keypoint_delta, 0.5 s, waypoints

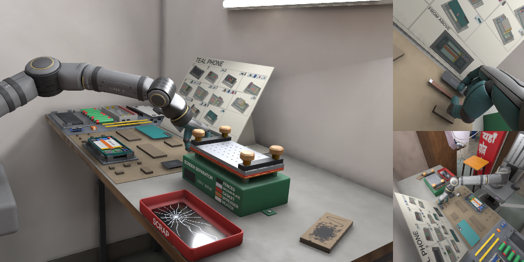R 20 336 995, 6 100 3, 91 -7 41, 5, tips 15 26 90, 15 52 91, 5 37 62. Base. Camera 353, 1 26 96, 100 -4 0

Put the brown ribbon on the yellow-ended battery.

R501514501503500503495500499t500500500i500500500m500500500 B500500500
